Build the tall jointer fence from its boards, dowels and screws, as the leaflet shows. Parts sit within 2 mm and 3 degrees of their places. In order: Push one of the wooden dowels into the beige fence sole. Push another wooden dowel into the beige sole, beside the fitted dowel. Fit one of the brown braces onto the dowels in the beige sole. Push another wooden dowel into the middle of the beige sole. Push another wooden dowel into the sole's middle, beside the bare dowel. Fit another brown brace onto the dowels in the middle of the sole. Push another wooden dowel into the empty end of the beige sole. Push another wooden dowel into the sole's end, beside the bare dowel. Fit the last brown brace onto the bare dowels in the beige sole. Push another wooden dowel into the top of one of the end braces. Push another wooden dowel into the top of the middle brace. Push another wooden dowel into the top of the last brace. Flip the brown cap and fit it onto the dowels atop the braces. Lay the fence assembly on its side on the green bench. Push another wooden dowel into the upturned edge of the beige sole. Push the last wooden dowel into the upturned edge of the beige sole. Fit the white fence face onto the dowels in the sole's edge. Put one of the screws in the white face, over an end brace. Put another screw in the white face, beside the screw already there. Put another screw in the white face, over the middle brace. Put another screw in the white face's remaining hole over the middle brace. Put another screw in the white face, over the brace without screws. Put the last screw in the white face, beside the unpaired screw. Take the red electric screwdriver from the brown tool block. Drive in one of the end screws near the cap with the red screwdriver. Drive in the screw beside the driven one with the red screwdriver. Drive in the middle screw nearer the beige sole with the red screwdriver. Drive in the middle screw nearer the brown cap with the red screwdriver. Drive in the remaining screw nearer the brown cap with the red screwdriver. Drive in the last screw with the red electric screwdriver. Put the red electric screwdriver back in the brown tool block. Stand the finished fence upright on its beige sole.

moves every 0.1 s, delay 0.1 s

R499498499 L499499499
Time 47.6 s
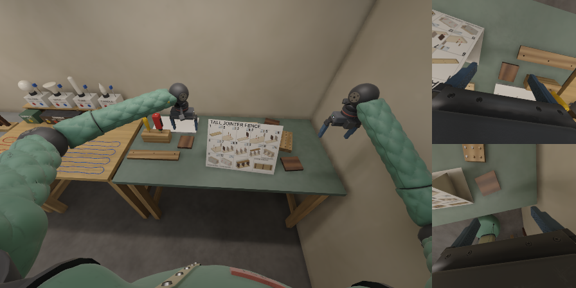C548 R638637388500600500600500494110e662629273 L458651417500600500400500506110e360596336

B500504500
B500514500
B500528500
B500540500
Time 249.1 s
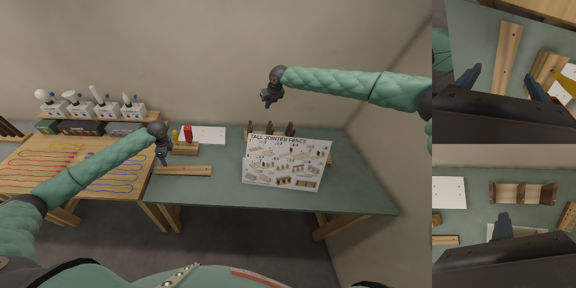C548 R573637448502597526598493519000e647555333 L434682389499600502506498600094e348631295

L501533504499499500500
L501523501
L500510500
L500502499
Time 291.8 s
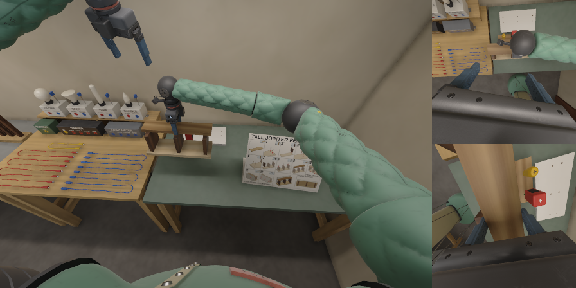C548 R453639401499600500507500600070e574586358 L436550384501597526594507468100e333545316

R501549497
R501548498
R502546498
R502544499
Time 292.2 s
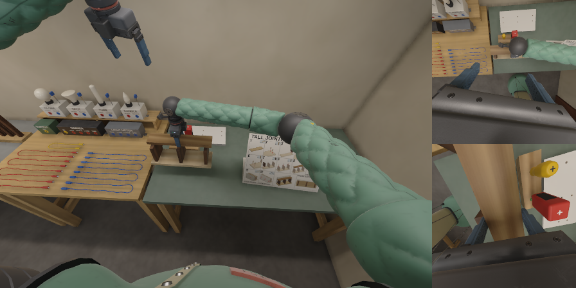C548 R453661401499600500507500600070e573596355 L436549384502597526594507468100e333545316

R503534499e486517494
R502522498e488511496
R502509498500500500500e488506499
Re489503500
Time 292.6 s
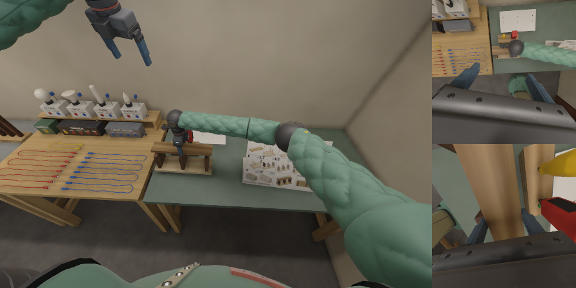C548 R453676400499600500507500600070e571604352 L436550384501597526594507468100e333545316

hold
hold
R501495498499499500500
hold
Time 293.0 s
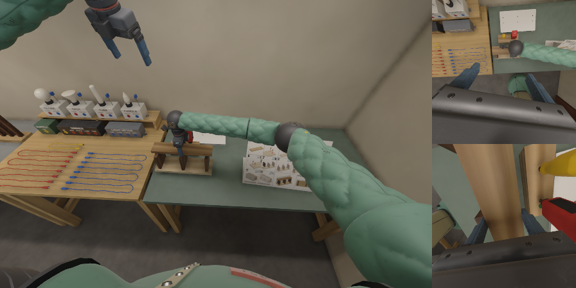C548 R453676401499600500507500600070e571604352 L436550384502597526594507468100e333545316

R501495499
L503498498
hold
hold
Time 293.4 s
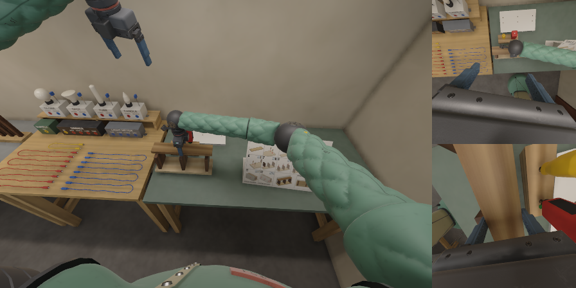C548 R453677400500600500506500600070e571604352 L436550384502597526594507468100e333545317

hold
R501498498
R501502498
R501504498500499500500
R501504498
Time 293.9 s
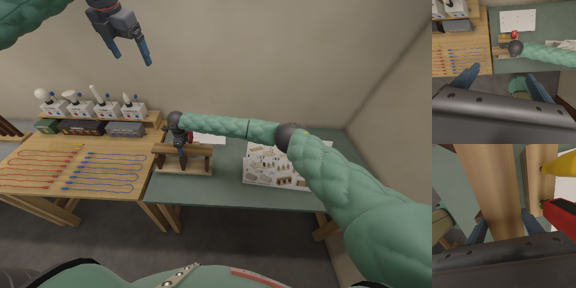C548 R453678400500600500506500600070e570606352 L436550384502597526594507468100e333545317

R501503498
R501502497500500500500
R500497492505500500500
R500491485511500500500
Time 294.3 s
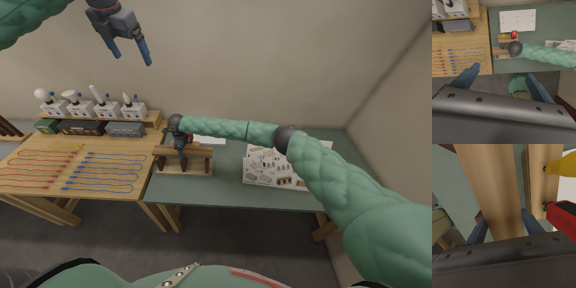C548 R453682400500600500505500600070e570607351 L436550384502597526594507468100e333545317

R500488479515500499500
R500488475518500499500e505495502
R500489473518499499500e503496502
R499491473518499499500e500498501
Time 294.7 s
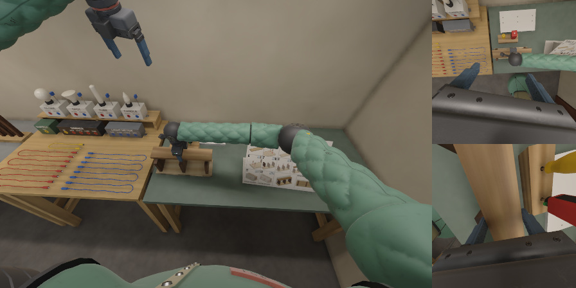C548 R453678392501597526506474596070e575604352 L436549384502597526594507468100e333545317

R499493473518499499500e497500500
R499495473518499499500e493503499
R500497472518499499500e491504499
R500498472519499499500e488505499
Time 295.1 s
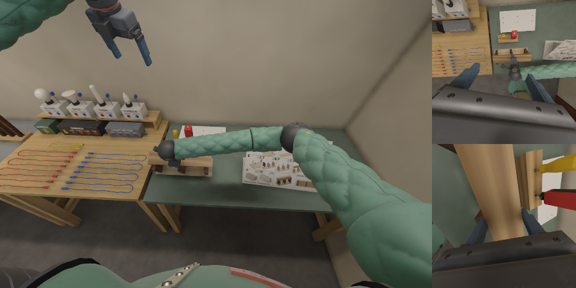C548 R452677383502588548505452587070e575605352 L436550384502597526594507468100e333545317

R499500472519500499500e485508498
R499502473519500499500e482510497
R499504473520499499500e480511496
R499506474519499499500e479510496
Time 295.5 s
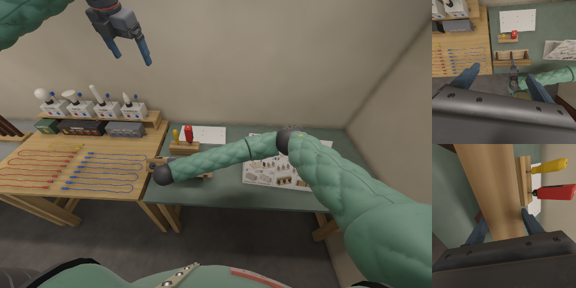C548 R452678372503571571504429571070e571607351 L436549384502597526594507468100e333545317

R499505477516500499500
R500506484513500499538
R501504491 L502498499
hold
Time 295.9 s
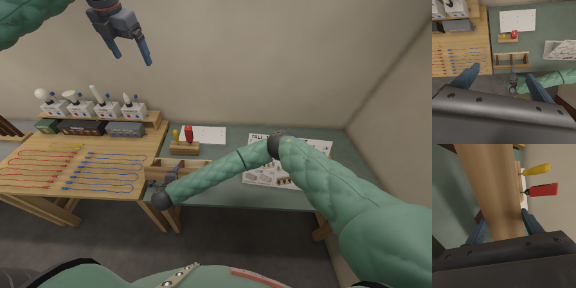C548 R452682364504552586503414551070e563612350 L436550384502597526594507468100e334545317

R501499499500500500500
hold
hold
R501500499
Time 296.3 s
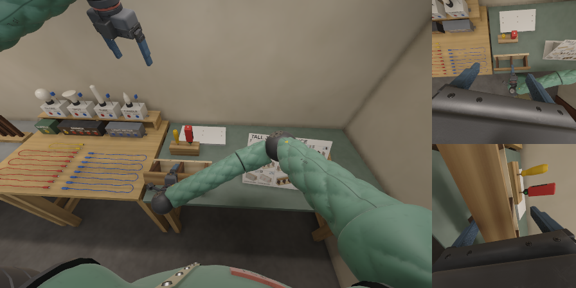C548 R451682363504550587503413550108e563612350 L436550385501597526594507468100e334545318

R501505494
R501510489
R501514487
R501515487e493509495
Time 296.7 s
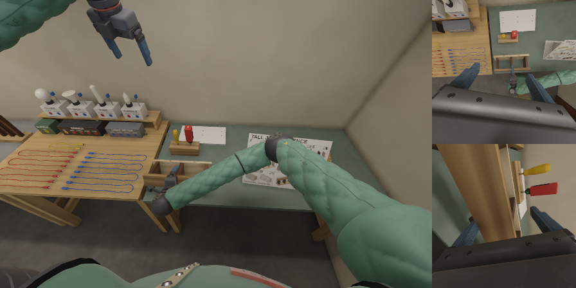C548 R451685360504550587503413550108e562616348 L436550385502597526594507468100e334545318

R500516489
R500516490
R501516492
R501513494
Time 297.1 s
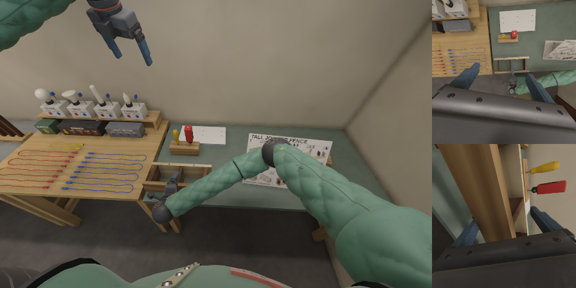C548 R451692357504550587503413550108e560619346 L436550385501597526594507468100e334545318

R501512494
R501510495
R501505496
hold
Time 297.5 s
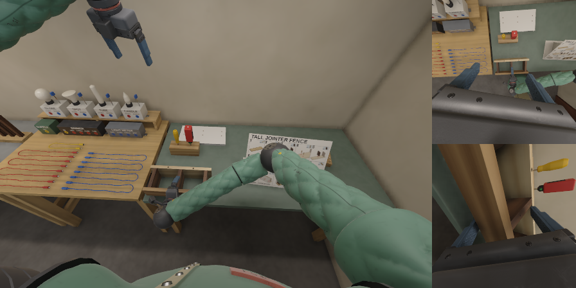C548 R451698355504550587503413550108e559623344 L436550385502597526594507468100e334545318

hold
R501499499
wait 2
R501499499
hold
R501499499
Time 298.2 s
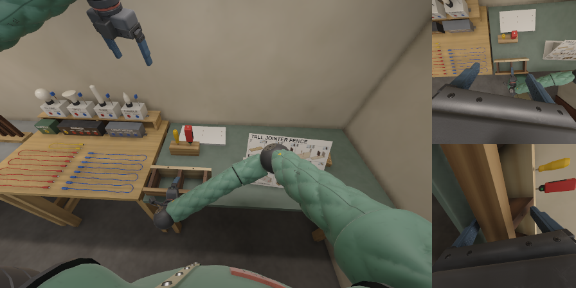C548 R451699355504550587503413550108e559623344 L436550385502597526594507468100e334545318

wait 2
R501493491e496497502
R500486483
R499480477
R499477477499500500500
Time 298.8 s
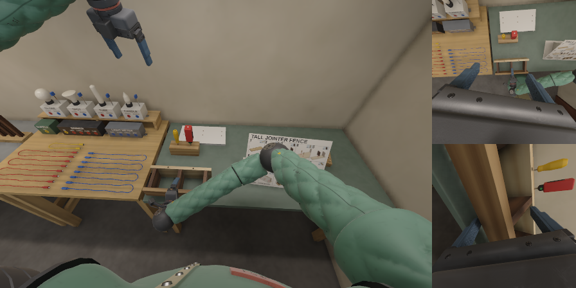C548 R451696351504550587503413550108e558622344 L436550385502597526594507468100e334545318

R500473481492500500500
R501470487484500501500e514490506
R501463492476500501500
R501458494472500501500
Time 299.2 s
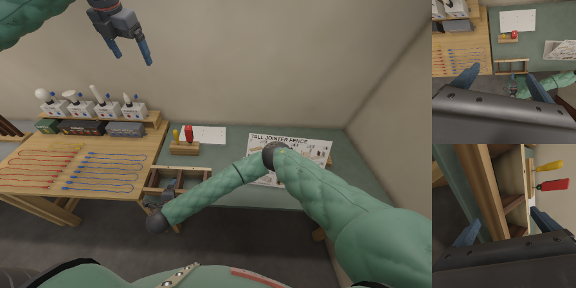C548 R451686344504560580503420560108e561621346 L436549385502597526594507468100e334545318

R501455494471500502500
R500455493472501502500e517493503
R500460493475501501500
R500467494480500501500
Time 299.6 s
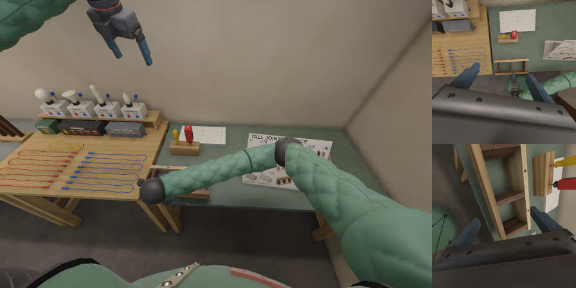C548 R451668341502587549505451587108e570617347 L436550385501597526594507468100e333545318

R501475495485500501500
R501482496489500500500
R501491497
hold
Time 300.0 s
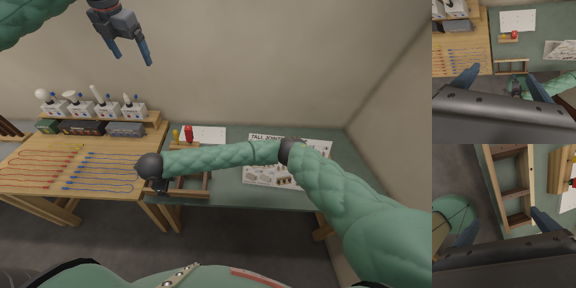C548 R451658340502596527505473596108e573617347 L436550385502597526594507468100e333545318

hold
hold
B504498505
B511495514
B518493523
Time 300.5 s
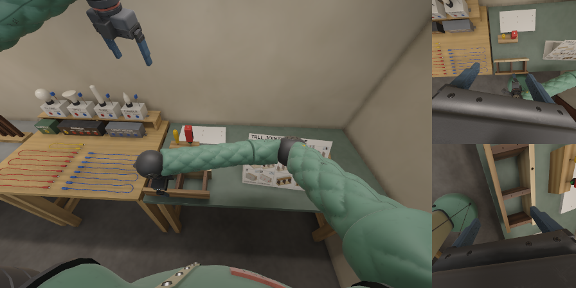C548 R451657340502596526505474596108e573617348 L436550385502597526594507468100e334545318

B523491528
B525490530
B525490530
B520492525
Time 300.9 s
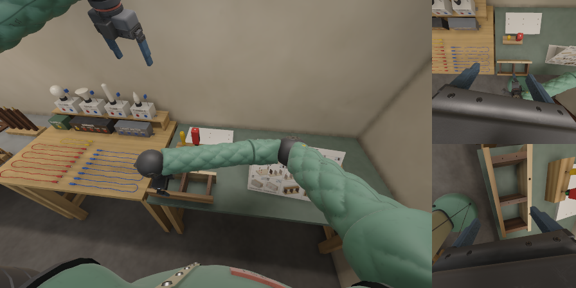C548 R451657340502596526505474596108e573617348 L436550386501597526594507468100e334545319

B513494516
hold
hold
hold
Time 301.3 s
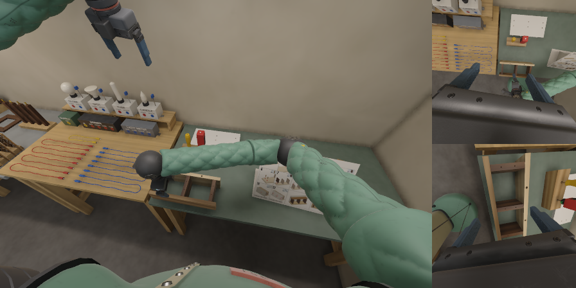C548 R450657338502596526505474596108e572617346 L436550384502597526594507468100e333545315

hold
hold
hold
hold
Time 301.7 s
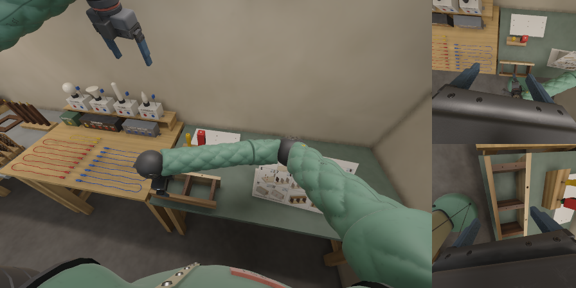C548 R451657340502596526505473596108e573617348 L436550385502597526594507468100e334545319

hold
hold
hold
R502498498
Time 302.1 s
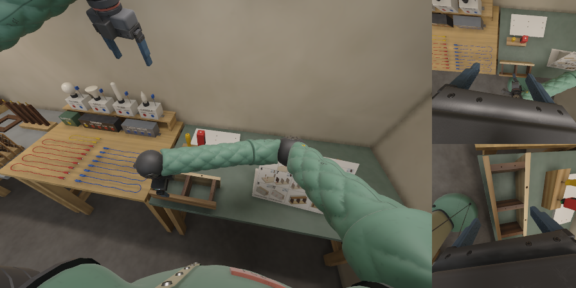C548 R450657339502596526505474596108e572617347 L436550385501597526594507468100e333545317

R507498500
R514498501500500500494
R524496502499500500500
R533495502499500500487
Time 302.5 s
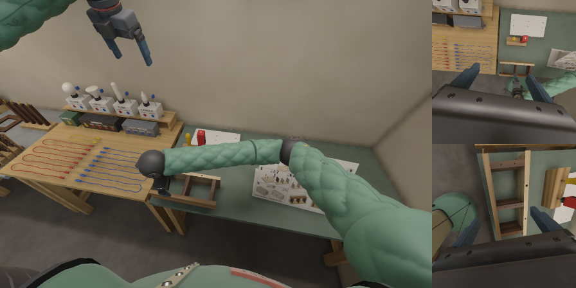C548 R454657340502596526505474596108e578616347 L436550385502597526594507468100e334545318

R545493503499500500500
R555493504499500500492
R564492506498500500500
R567491505498500500491
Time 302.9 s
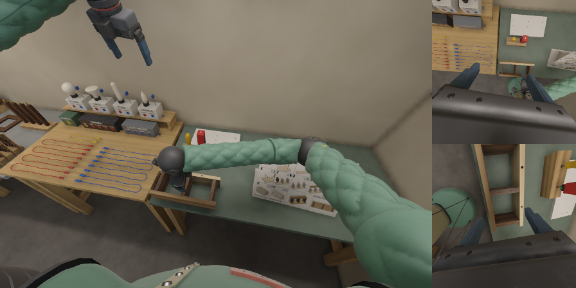C548 R473655342502597524505475597087e600613343 L436550385502597526594507468100e333545318

R570490506e571482480
R568491506498500500492e568479477
R567492506e568479472
R568492506498500500491e567478467
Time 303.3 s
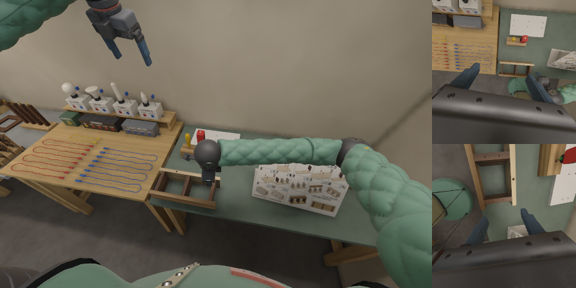C548 R498652344501597522505478597070e622608336 L436550385501597526594507468100e332545317

R570491506498500500500e566477461
R570490506498501500492e563474458
R570491505498501500500
R568491506498500500491
